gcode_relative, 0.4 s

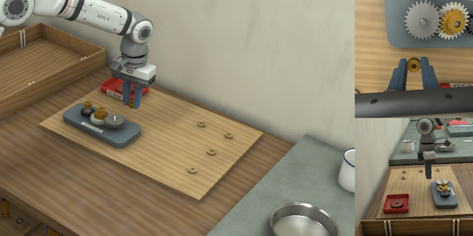R 660 -183 92, 0 0 -100, -15 99 0, 21. Base. Camera -466 -998 948, 72 43 -54, 55 -83 9

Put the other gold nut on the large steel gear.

G91 G1 X-43.8 Y7.5 Z6.8 A0.0 B-0.3 C40.2 S10.1
